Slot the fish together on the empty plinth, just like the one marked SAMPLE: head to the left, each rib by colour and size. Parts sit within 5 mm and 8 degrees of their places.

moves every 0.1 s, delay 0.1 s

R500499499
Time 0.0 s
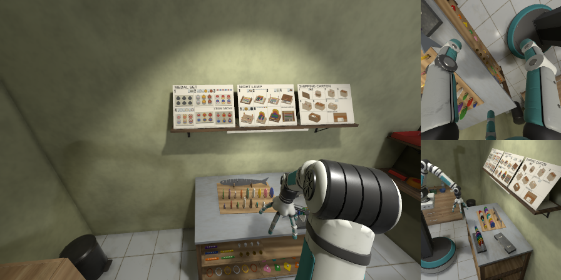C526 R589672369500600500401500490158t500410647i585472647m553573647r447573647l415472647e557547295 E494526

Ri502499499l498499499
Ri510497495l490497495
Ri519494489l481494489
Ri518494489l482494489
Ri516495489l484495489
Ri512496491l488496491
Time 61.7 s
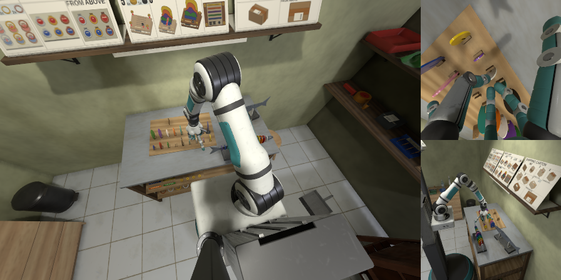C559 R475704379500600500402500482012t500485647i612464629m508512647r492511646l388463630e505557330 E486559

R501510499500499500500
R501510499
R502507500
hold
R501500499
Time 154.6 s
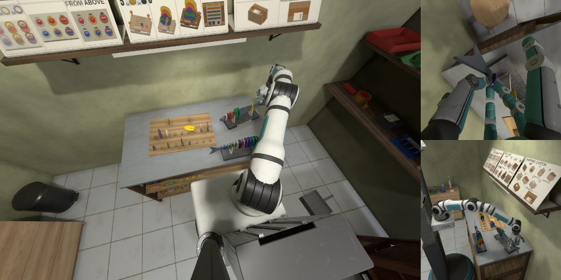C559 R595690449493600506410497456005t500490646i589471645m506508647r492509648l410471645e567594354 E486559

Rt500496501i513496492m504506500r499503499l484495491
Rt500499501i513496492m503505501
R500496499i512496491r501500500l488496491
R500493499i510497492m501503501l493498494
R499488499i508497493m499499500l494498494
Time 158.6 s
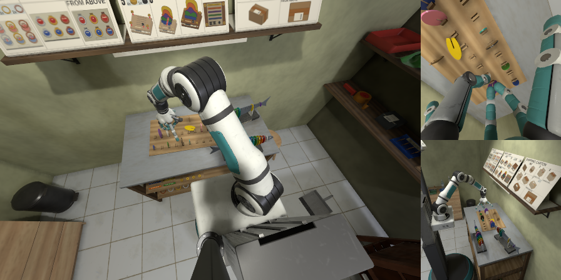C559 R432678378500600501402500479012t500485646i613463629m508512647r492511647l388464629e491557319 E486559

R454508479500502500500
R457515479
R461523482
R467533485
R476539489
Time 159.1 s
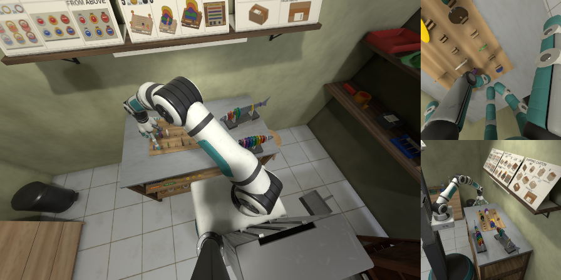C559 R408687368501600500402501481012t500485646i613463629m508512647r492511647l388464629e476571318 E486559

R486540493
R494535496500500501500
R499527498
R500516499
R501506499
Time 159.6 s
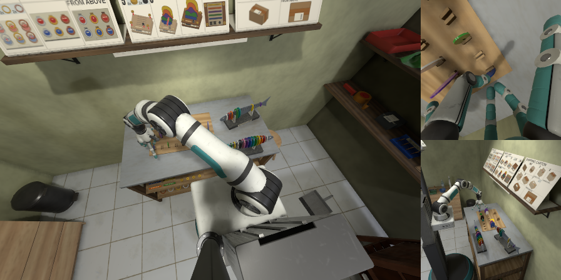C559 R402706365501600500402501481012t500485646i613463629m508512647r492511647l388464629e470583319 E486559

R501500499
hold
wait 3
R503498500
hold
R502499500
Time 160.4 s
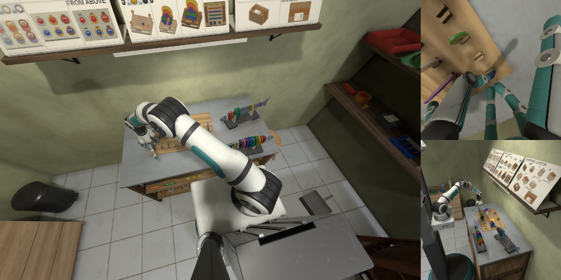C559 R402707365500600500402500481012t500485646i613463629m508512647r492511647l388464629e471583319 E486559

hold
hold
R501505499
R501510499
R501510499
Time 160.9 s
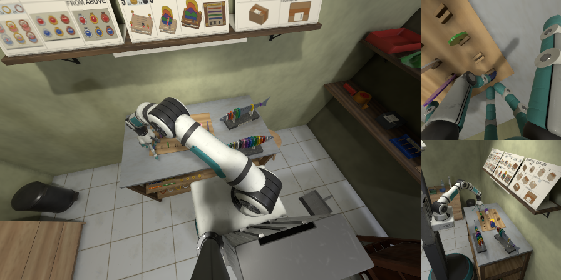C559 R402710365500600500402500481012t500485646i613463629m508512647r492511647l388464629e470585320 E486559

R501506499
R501503499
hold
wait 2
Rt500503500m498497500r503496499
Rt500505500m497496500r504495499
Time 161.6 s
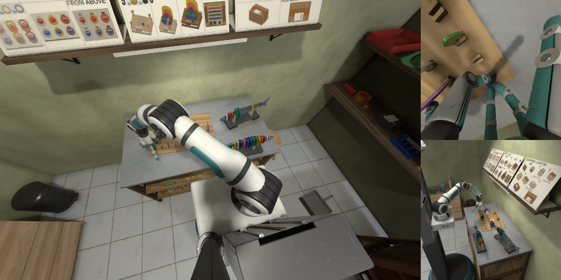C559 R402712365500600500402500481012t500486646i613463629m508512647r492511647l388464629e469586320 E486559

R501500500m497496500
Rt500505500m496496500r503496500
Rt500505500m495495501r504495502
R502498499t500501500m495494502r505495502
R502496499t500503497i498501502m497496496r504497496l501500501
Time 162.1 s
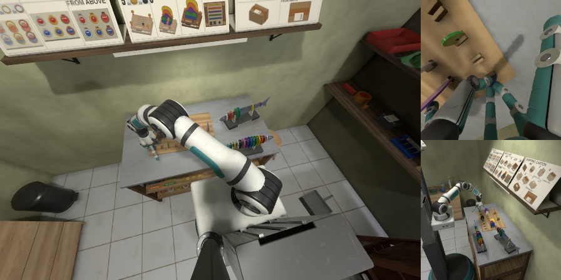C559 R402712365500600500402500481003t500491647i613463629m507508650r493508650l388464629e469586320 E486559

R501493499t500506495i494502505m495494493r506494492l504501504
R501488499r505495492l506502505
R501484499t500508496i494502505m494494494r506494494l506502505
R501482499t500507497i494502505l506502505
R501484499t500506498i494502505r506494496l506502505
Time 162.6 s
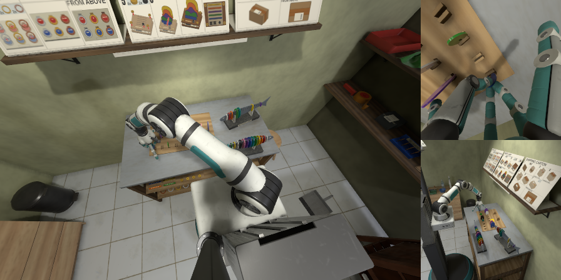C559 R402707365500600500402500481001t500492646i607465634m506507647r494507647l393466634e471582319 E486559

R501489500i494502504m494493496l506502504
Ri494502504l506502504
Ri494502504m494492495r506493495l507502504
Ri493502504l507502504
R502497499i493502504l507502504
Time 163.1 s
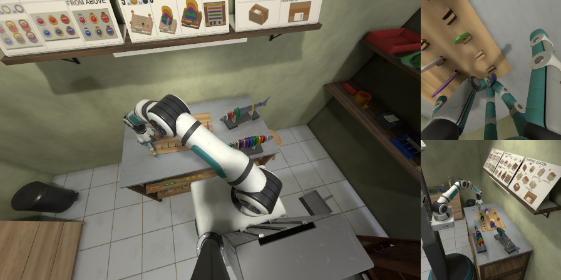C559 R402704365500600500402500481001t500493646i598468641m506507648r494507648l402468641e471581319 E486559

R504487500i494502503m494493495l507502504
R508475502i495502503
R517467506
R527465511
R536467515499499500500
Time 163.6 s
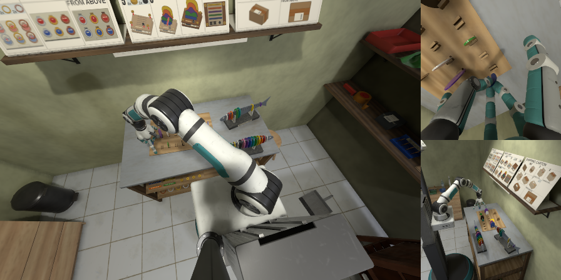C559 R407693367500600500402500481001t500493646i590471645m506507648r494507648l410471645e478570318 E486559

R542472517499498500500
R544477518500498500500
R546481518500498500500
R547484519500497499500
R548486520500497499500
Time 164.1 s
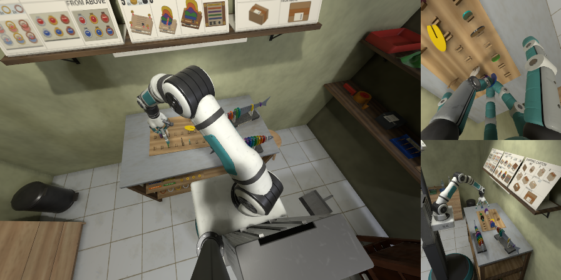C559 R430680377499600500403499477001t500493646i590471645m506507648r494507648l410471645e492556320 E486559

R548488520500498499500m493493495r506494496
R549490519500498500500
R549491519500498500500
R549492520500497500500m493492494r506493495
R549493520500497499500
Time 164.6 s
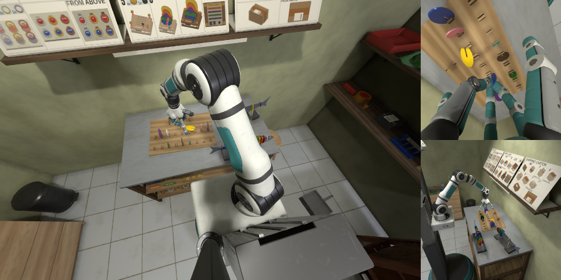C559 R457674389499600499404499473002t500493646i590471645m506508648r494507648l410471645e506550323 E486559

R549493520500498499500
R549494520501498500500
R549495520501498500500
R549496520500498499500
R549496520500497499500
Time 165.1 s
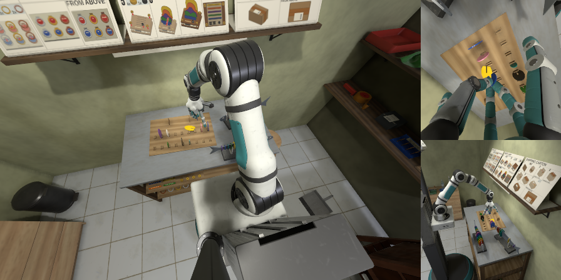C559 R483672400499600500405499468001t500493646i590471645m506507648r493507648l410471645e517548326 E486559

R549496520
R550497520500498500500
R550497520500497500500t500507496m495493495
R549498520
R549498520501498500500
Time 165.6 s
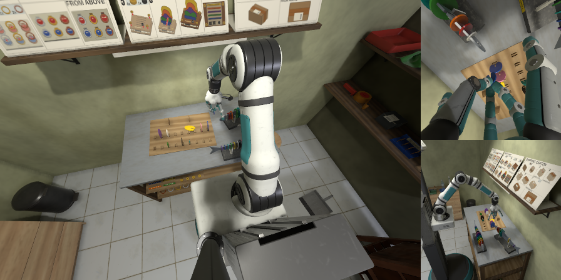C559 R510670412499600499407499464001t500492647i590471645m506507647r493507648l410471645e528549331 E486559

R549498520500497500500m495494496
R549499520500498499500
R549499520501498499500
R549499520501498500500
R549499520500498500500
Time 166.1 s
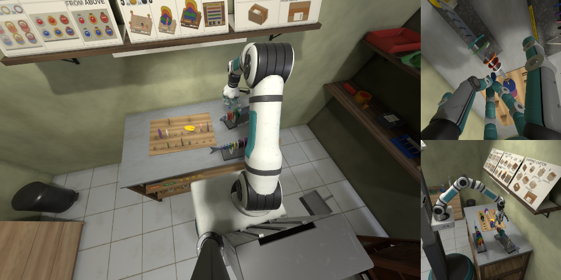C559 R537670424499600500409499460001t500492647i590471645m506507648r494507648l410471645e539555337 E486559

R549501520500497500500
R548501520
R548502520501498499500
R548503519
R548504519
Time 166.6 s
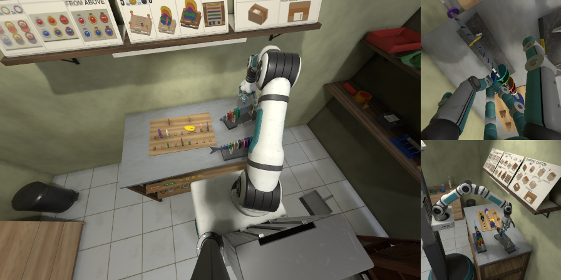C559 R564671435499600499410499456001t500492647i590471645m506507648r494507648l410471645e551566345 E486559

R548505520
R545509519
R540512516
R529515511
R518516506
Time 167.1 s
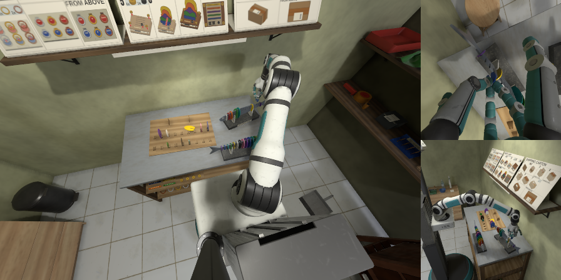C559 R588676446499600499410499456001t500492647i590471645m506507648r494507648l410471645e562585353 E486559

R507513502
R501508500
R499504499
R499503499
hold
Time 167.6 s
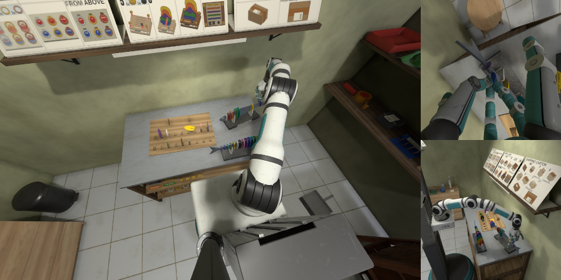C559 R591682447499600500410499456001t500492647i590471645m506507648r494507648l410471645e563589354 E486559

hold
hold
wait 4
R498499498
hold
hold
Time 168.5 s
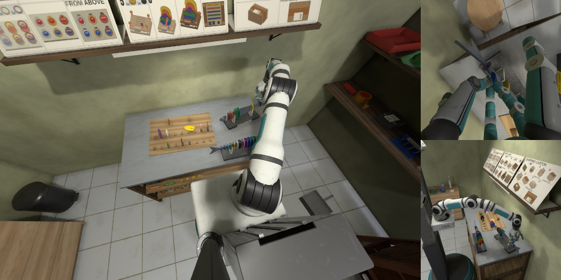C559 R591683447499600500410499456001t500492647i590471645m506507648r494507648l410471645e562589354 E486559

hold
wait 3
R500499499497499501500
R500499499495499502500
R500504499497500502500
R500507499
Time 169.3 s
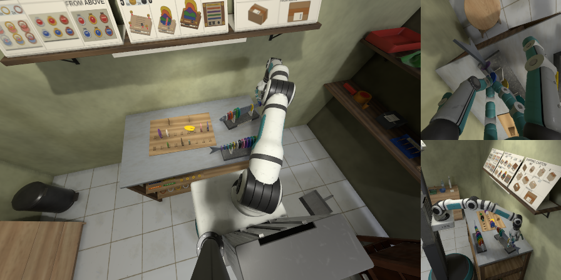C559 R591683447497600495411496455001t500492647i590471645m506507648r494507648l410471645e563595355 E486559

R499507498
R499505498
R499505499
R500505499
R500505499
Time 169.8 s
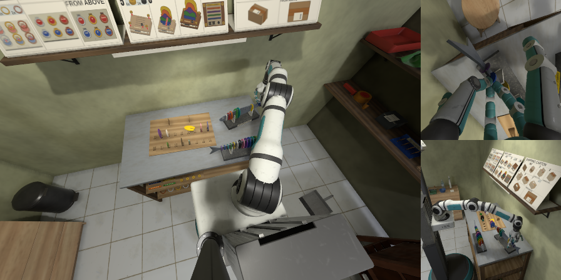C559 R590687447497600495411495455001t500492647i590471645m506507648r494507648l410471645e563597356 E486559

R500504498
R499503498
hold
R499500499
hold
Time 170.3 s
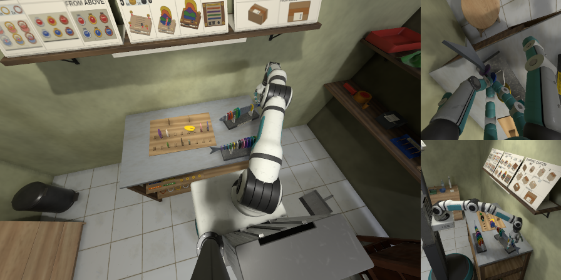C559 R590689447497600495411495455001t500492647i590471645m506507648r494507648l410471645e563598356 E486559

hold
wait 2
Rt500504498m497497498r503497498
Rt500501500m500499500r500499500
Rt500499500m500501500r500501500
Rm501501500r500501500
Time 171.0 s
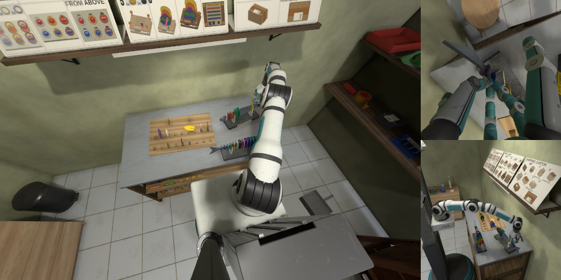C559 R590689447497600495411495455003t500491648i590471645m506507648r493507648l410471645e563598356 E486559

Rt500499499r500501499
Rm501502500
Rt500495500i502499499m503505500r498504500l498500499
R500499498t500494499i512496493m504506499r498504499l488496493
Rt500496499i516495490m503506499r499504499l487496492
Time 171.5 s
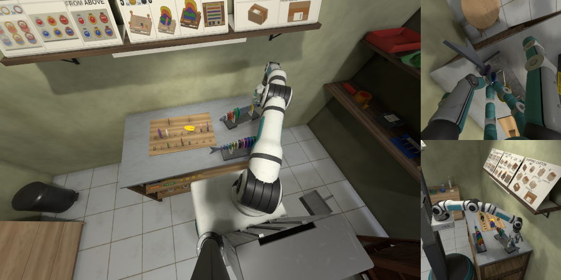C559 R590690447497600495411495455010t500486647i592470644m508510647r491510647l408470644e563598356 E486559

Rt500499500i516495489l487496492
R500497499i511496491m500501500r500501500l488496491
R500493499i508497493m499499500l490497492
R499489499i506498495l492497493
R499487498r501500500
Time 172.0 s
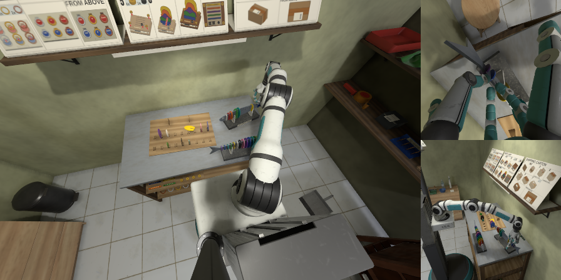C559 R591687447497600495411495455014t500485647i611464631m509513646r491512647l390464631e563596356 E486559

R494485495
R484483490
R471484484
R461488478500501500500
R455492474500502500500
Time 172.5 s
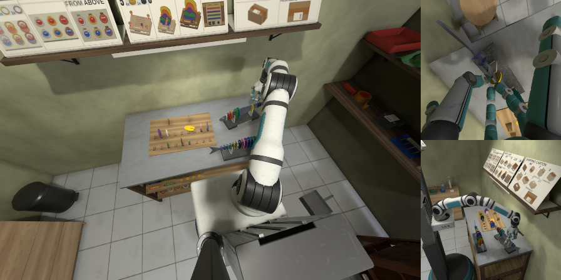C559 R579680441497600496410495456013t500485647i613463629m509512646r492512647l387463629e558579351 E486559

R452494473500503500500
R452496473500504499500
R452497473500504499500
R453498473501504500500
R453499473501503500500
